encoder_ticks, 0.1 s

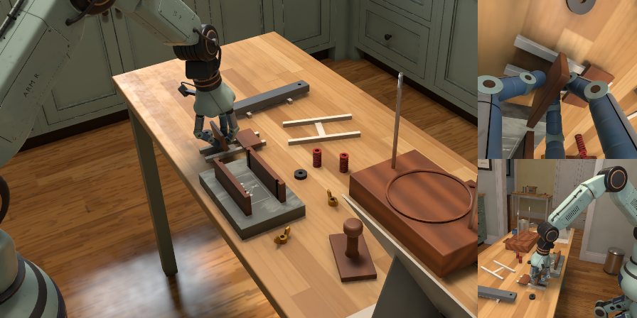R joints -38 37 92 -18 37 45, 448 343 36, 16 2 -99, 98 10 16, 7, tips 0 -23 143, 5 -4 143, -5 -3 143. Torso joints 228. Base. Camera 221 -783 779, 18 80 -57, 96 -27 -8
1616,2472,3091,1840,2464,2562,7,0,-23,143,5,-4,143,-5,-3,143,228,0,0,2048

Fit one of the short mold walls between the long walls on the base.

1624,2478,3045,1902,2536,2500,18,0,-19,142,-13,-8,133,14,-7,133,228,0,0,2048
